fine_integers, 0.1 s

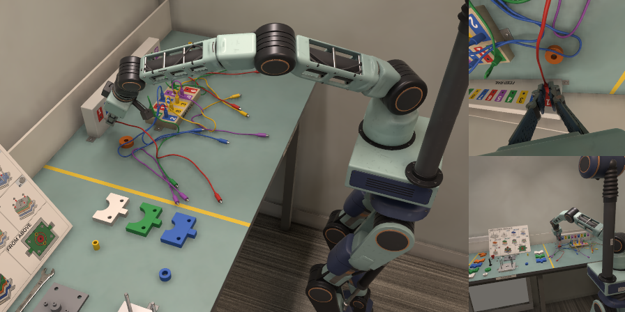R 776 179 1007, 51 -27 -82, -1 95 -32, 10. Base. Camera 27 1138 1928, 27 -69 -68, -93 -36 0
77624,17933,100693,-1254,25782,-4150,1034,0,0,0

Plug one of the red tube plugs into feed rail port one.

77847,17912,100693,-1253,25779,-4155,0,0,20,0
